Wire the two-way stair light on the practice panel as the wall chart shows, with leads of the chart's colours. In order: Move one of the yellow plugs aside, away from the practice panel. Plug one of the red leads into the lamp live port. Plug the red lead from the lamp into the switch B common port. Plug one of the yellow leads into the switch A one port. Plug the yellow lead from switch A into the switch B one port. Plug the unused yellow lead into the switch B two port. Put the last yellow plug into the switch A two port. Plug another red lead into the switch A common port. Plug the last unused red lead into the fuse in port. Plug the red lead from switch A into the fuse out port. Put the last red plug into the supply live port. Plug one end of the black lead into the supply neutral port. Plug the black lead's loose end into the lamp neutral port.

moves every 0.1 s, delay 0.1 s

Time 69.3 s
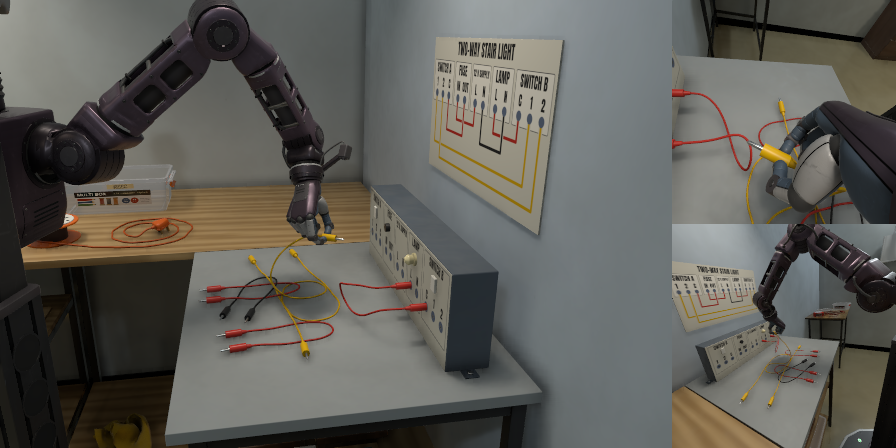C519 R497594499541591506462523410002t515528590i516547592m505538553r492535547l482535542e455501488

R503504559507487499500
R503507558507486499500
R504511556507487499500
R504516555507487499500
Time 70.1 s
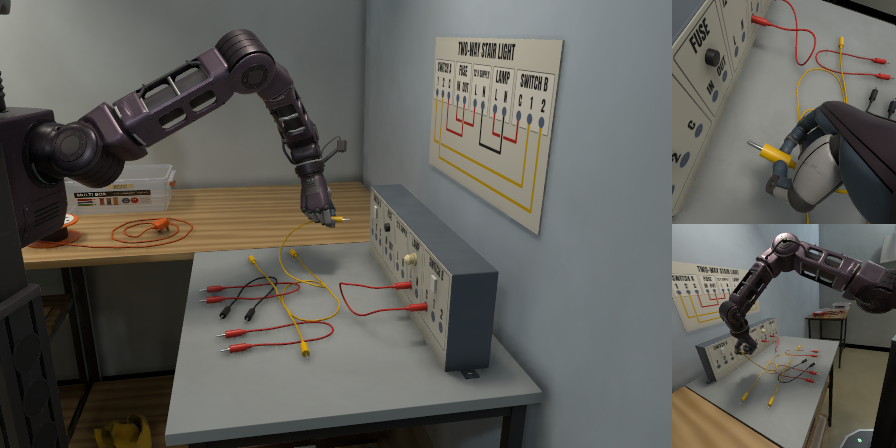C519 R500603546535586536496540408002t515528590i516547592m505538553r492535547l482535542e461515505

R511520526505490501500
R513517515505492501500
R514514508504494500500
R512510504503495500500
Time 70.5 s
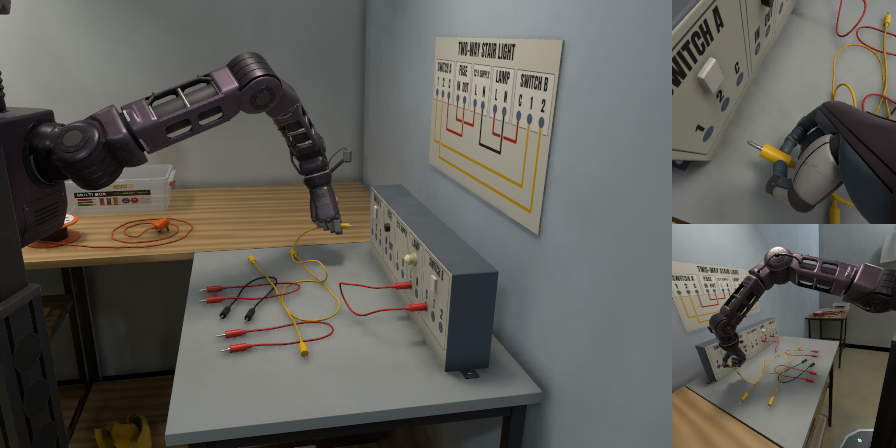C519 R505611558528584547508546412002t515528590i516547592m505538553r492535547l482535542e463525512

R510508501502496500500
R506505500502497500500
R503503500501498500500
R501501499
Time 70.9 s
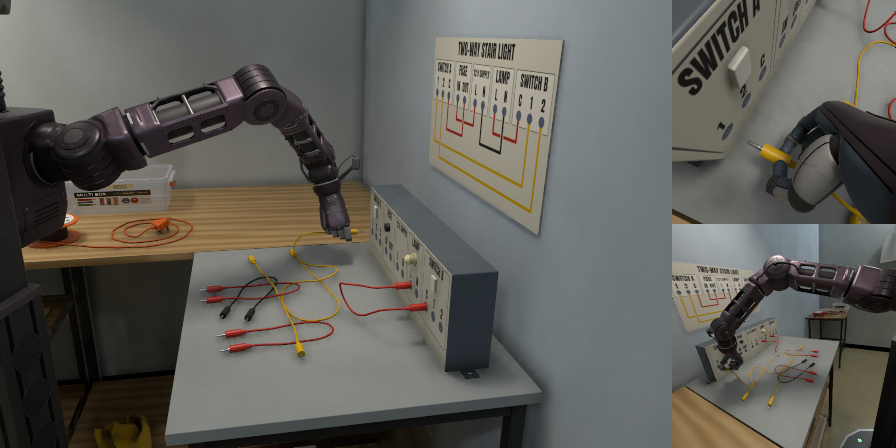C519 R509615560525582551513549414002t515528590i516547592m505538553r492535547l482535542e465529512

hold
hold
hold
R499499500
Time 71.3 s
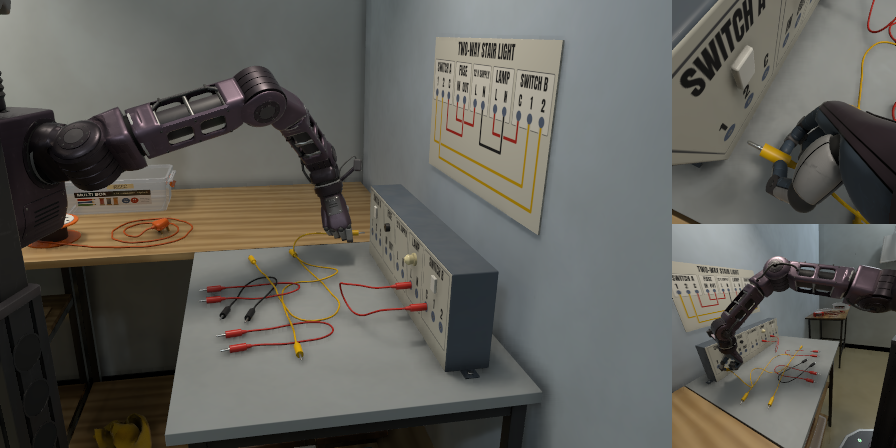C519 R510615560524582551513550414002t515528590i516547592m505538553r492535547l482535542e465530511

hold
hold
hold
hold
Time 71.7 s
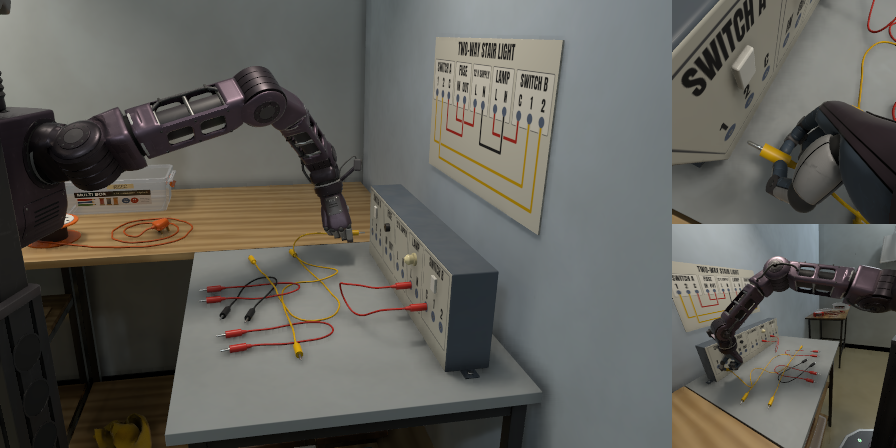C519 R510615560524582551513550414002t515528590i516547592m505538553r492535547l482535542e465530511

hold
hold
hold
hold
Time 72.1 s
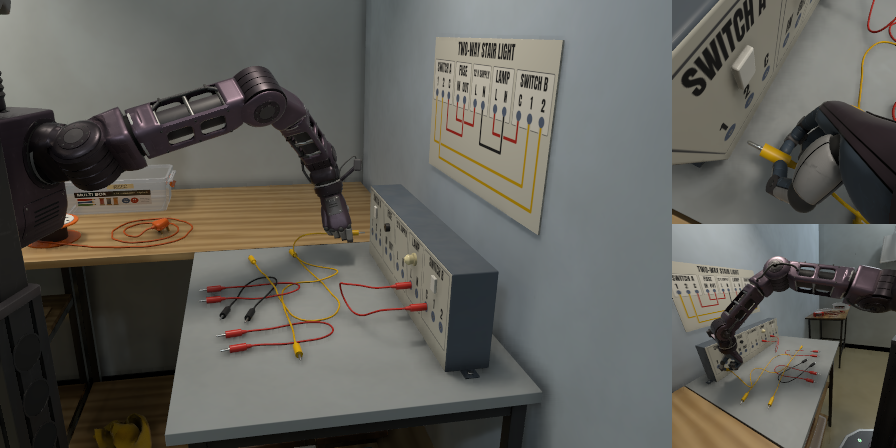C519 R510615560524582551513550414002t515528590i516547592m505538553r492535547l482535542e465530512

hold
hold
hold
hold
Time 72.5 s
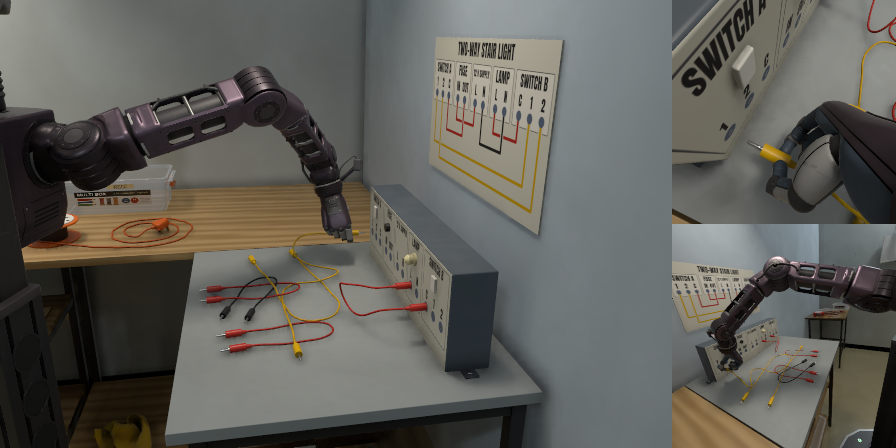C519 R510615560524582551513550414002t515528590i516547592m505538553r492535547l482535542e465530512

hold
hold
hold
hold
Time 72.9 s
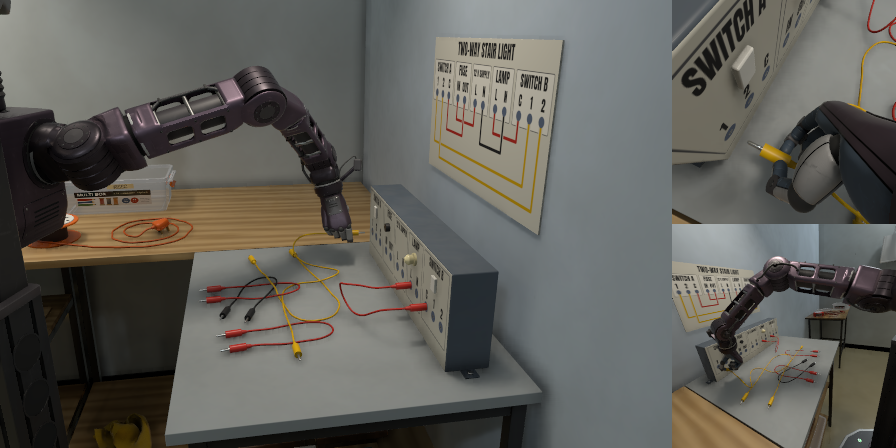C519 R510615560524582551513550414002t515528590i516547592m505538553r492535547l482535542e465530512

hold
R501499500
R503499500500500499500
R506498500501500498500
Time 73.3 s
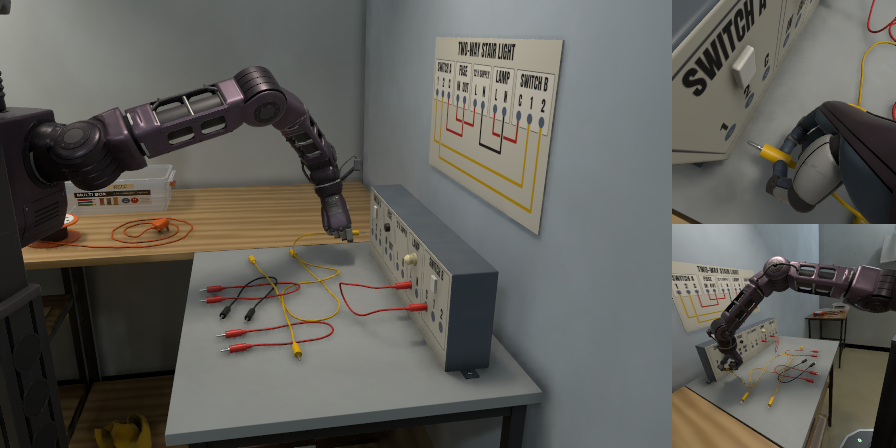C519 R510615560524582551513550414002t515528590i516547592m505538553r492535547l482535542e465530512

R508498500501499498500
R509498501501499498500
R508499501
R506499501500500499500
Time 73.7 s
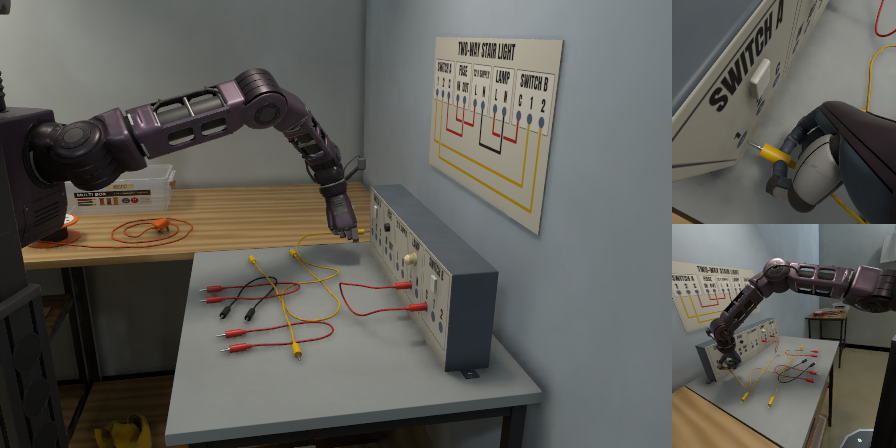C519 R513615560526581552515550415002t515528590i516547592m505538553r492535547l482535542e465531512

R503499500
hold
hold
hold
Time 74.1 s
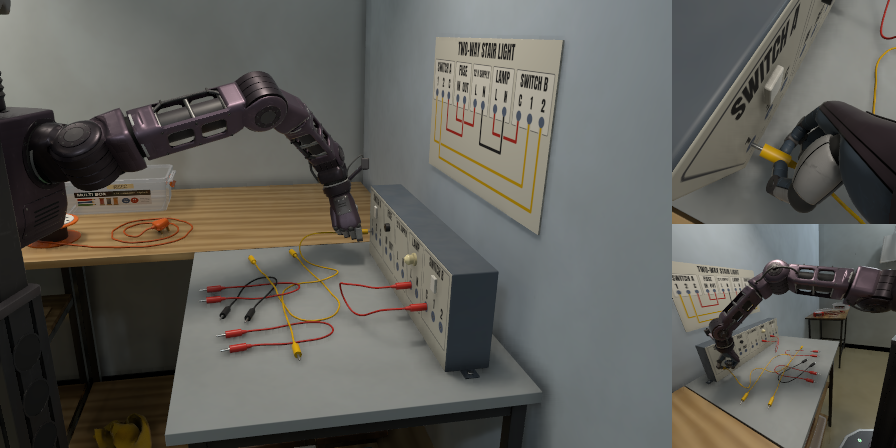C519 R515615560526581552515550415002t515528590i516547592m505538553r492535547l482535542e465532512

hold
R501499500t504523485i505479484r499501500
R503499501t504525483i505478482
R505499501t505526481i506476480
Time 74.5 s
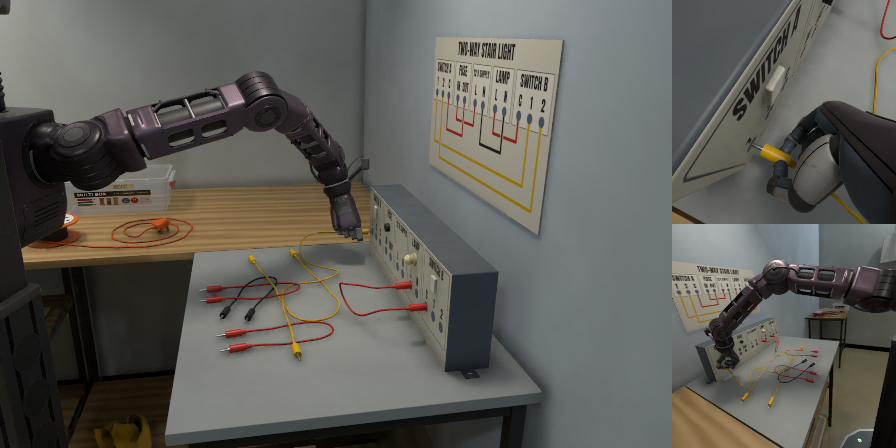C519 R515615561526581552515550415002t514528590i515547592m505538553r492536547l482535542e466532512

R507499502
R508498502
R507498502
R508498503t505525482i506475479
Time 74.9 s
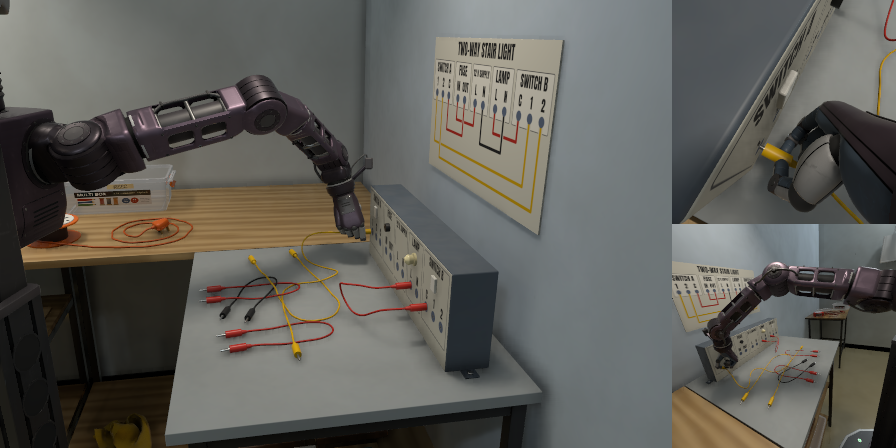C519 R517614561526581552515550415001t514530590i515548592m505538553r491536547l482535542e466534514

R510498504
hold
hold
hold
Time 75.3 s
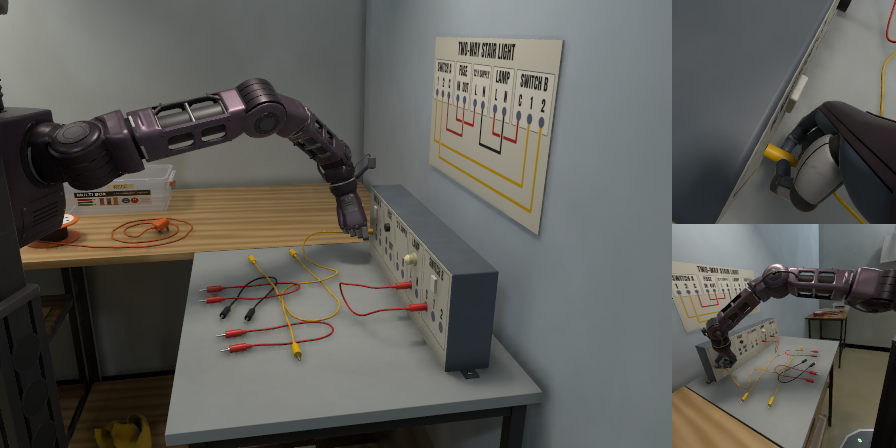C519 R519614562526581552515550415000t512531590i515549592m505538553r491536547l482535542e465535514

R503499501
R501499500
R499499499
R497500498
R497500498
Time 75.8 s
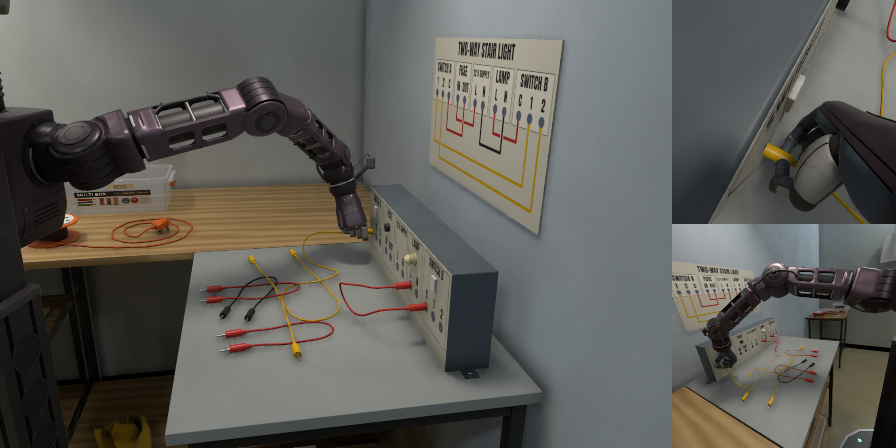C519 R519614562527581552515550415000t514530590i515549592m505538553r491536547l482535542e466535514

R497500498
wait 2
Rt503520487i505479485
Rt501507496i502492496
Rt500499500i500501500
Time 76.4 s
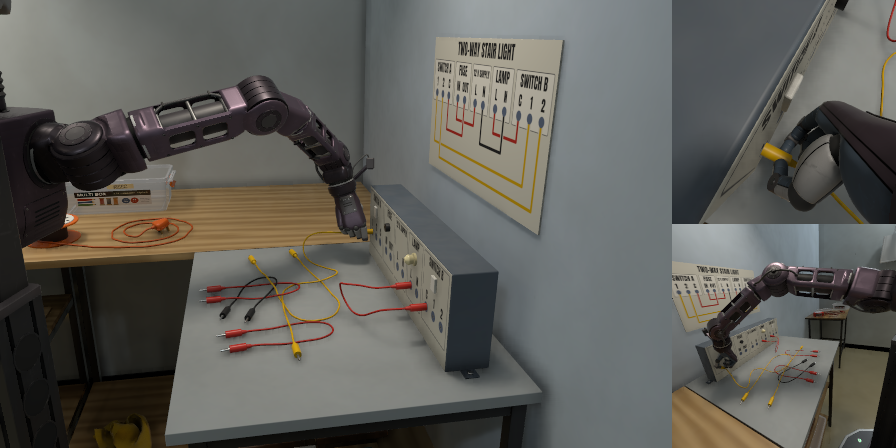C519 R518614561527581552516550415001t515530590i515548592m505538553r491536547l482535542e466534513

Rt500497500i499503500
Rt500496500i499505500
Rt500494500i499507499m500499504r500499504l500499503
Rt499495500i499505499m500499506r500499503
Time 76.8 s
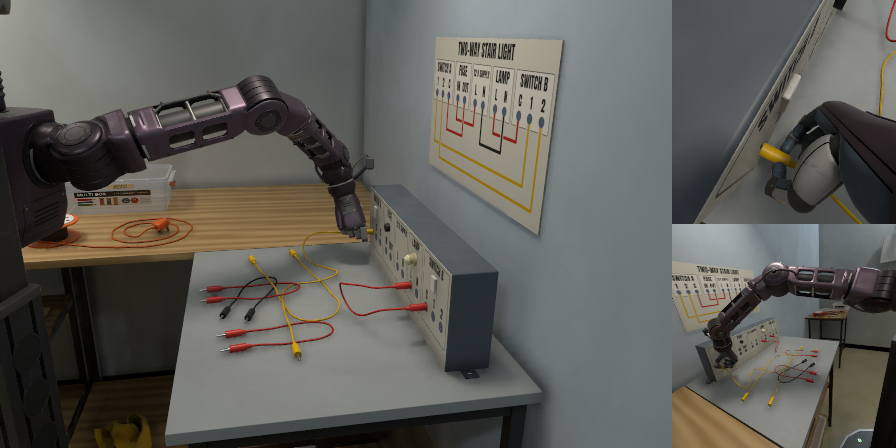C519 R518615561526581552515550415007t515526590i515552592m505538553r491536547l482535542e466534513

Rt499498500i499502499m500499506r500498506l501498505
Rt500501500m500500505r500500503l500499502
R498497498i500499500m500500504r500500503l501498503
R497495497r500500502l501499502
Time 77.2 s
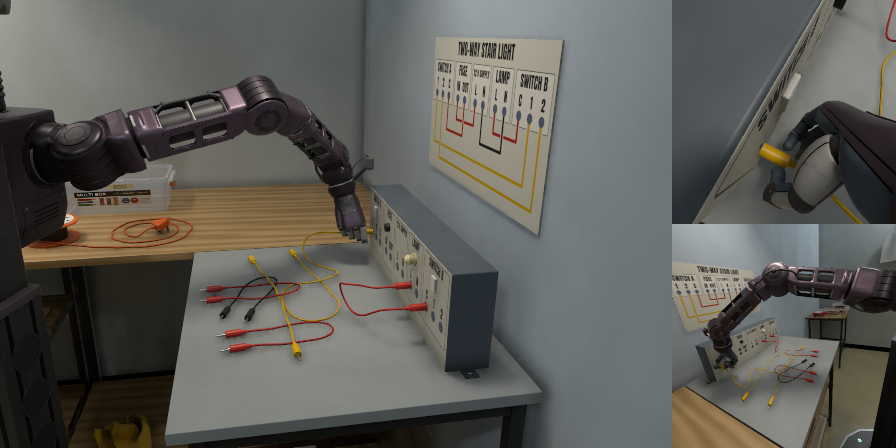C519 R518615561526581552515550415011t514523590i514555592m505537560r491534552l482533547e466534513

R494492495
R490490491500501500500r500500502
R485488486499502500500l500500501
R481487479498505500500t500498500i500502500r500500501
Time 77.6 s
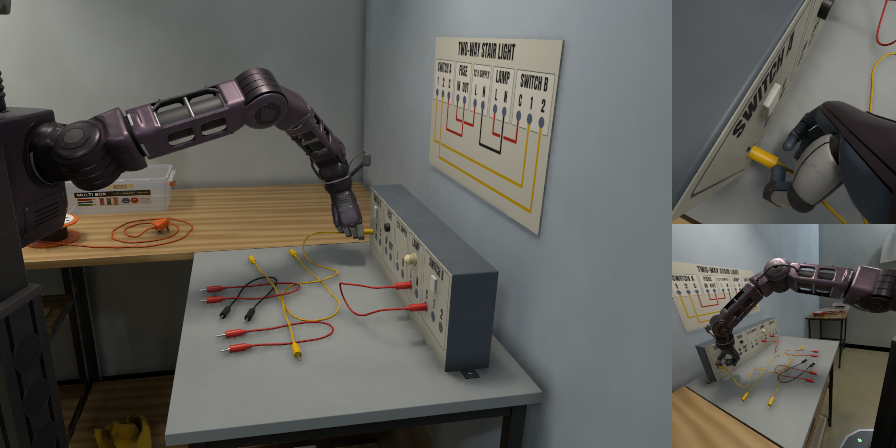C519 R515612558527581552515550415010t515524590i514555592m505536562r491534554l482532549e466530510

R478489471497509499500l500501501
R477493464496513499500
R478497456494518500500
R479499449492522501500e494482491
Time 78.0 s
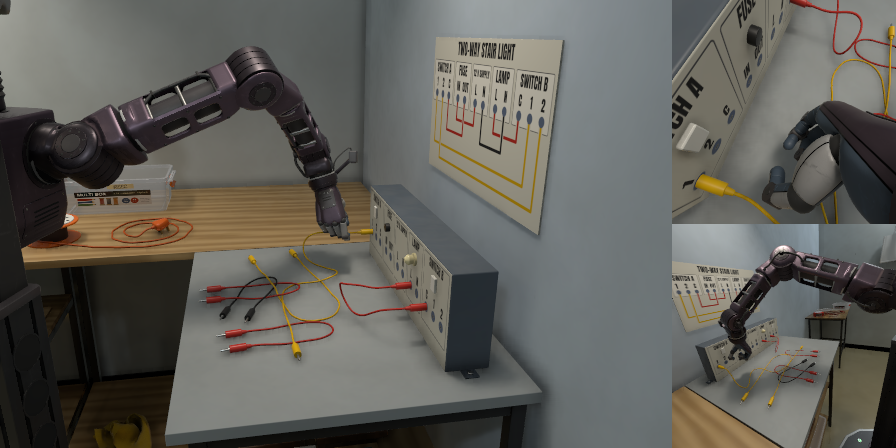C519 R507608545535583544503546411013t515522590i514557592m505537562r491534555l482533550e465521503

R480501445491524501500
R481502445491524501500
R481502444491525502500
R481502444491525503500
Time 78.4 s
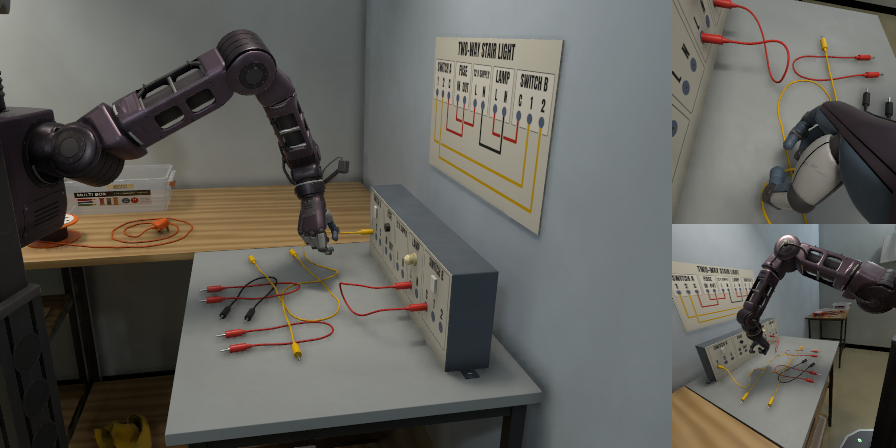C519 R500609522544587521473536411013t515522590i514557592m505537562r491534555l482533550e462514499

R481502445491525504500
R482502445492525505500
R482502444492525505500
R483502445493525506500
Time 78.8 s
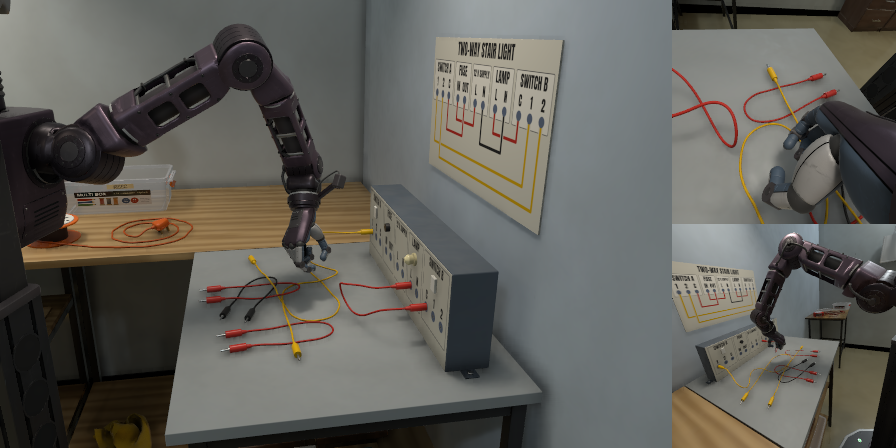C519 R492610495541591493438522425013t515522590i514557592m505537562r491534555l482533550e462511491

R483502445493525506500
R483503447494525507500
R485506455495524507500
R488508463495524507500
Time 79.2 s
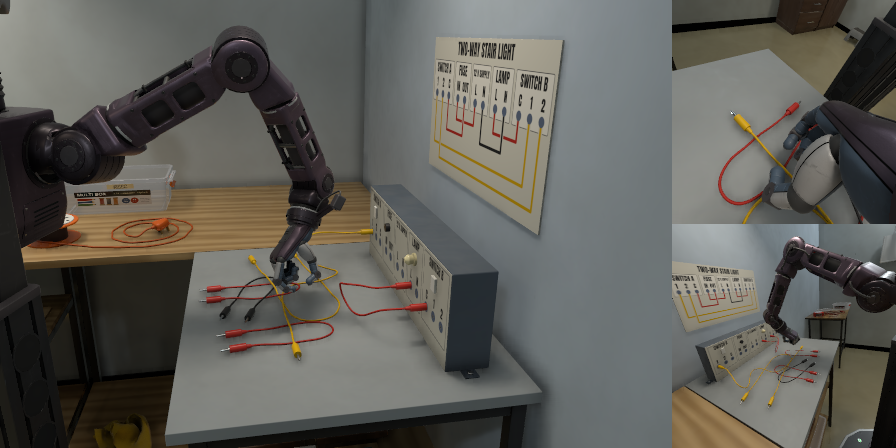C519 R486611476529592475416512447013t515522590i514557592m505537562r491534555l482533550e463512485

R491509473496521506500
R494509482497517505500
R497508491498512504500
R499506497499508503500
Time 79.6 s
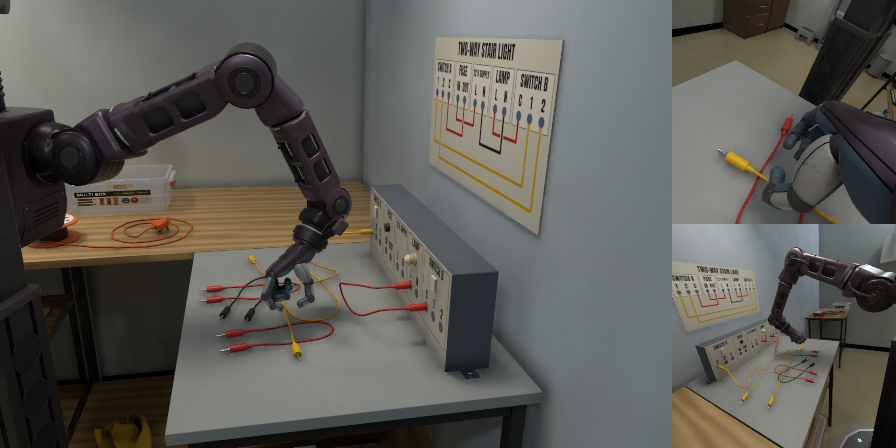C519 R482615465512593465404502472013t515522590i514557592m505537562r491534555l482533550e466518480

hold
hold
hold
R500502498
R501506495
